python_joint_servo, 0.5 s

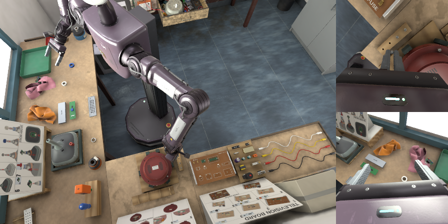R joints 17 124 -89 132 37 -3 -97, 346 -438 305, 82 7 -57, 9 -100 0, 110. L joints 21 100 -87 106 -27 -12 16, 167 542 85, -4 14 -99, 97 23 0, 8. Torso joints 853. Base. Camera 339 710 1255, -26 -33 -91, -73 69 -3
right.servo_j([0.300, 2.164, -1.551, 2.310, 0.644, -0.052, -1.701])
right.gripper.move(0.110)
left.servo_j([0.372, 1.754, -1.514, 1.842, -0.471, -0.213, 0.287])
left.gripper.move(0.008)
torso.move(0.853)
base.move(0.000, 0.000, 0.000)

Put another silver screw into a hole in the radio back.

right.servo_j([0.300, 2.165, -1.551, 2.310, 0.644, -0.051, -1.700])
left.servo_j([0.505, 1.658, -1.271, 1.967, -0.896, -0.321, 0.499])
left.gripper.move(0.000)
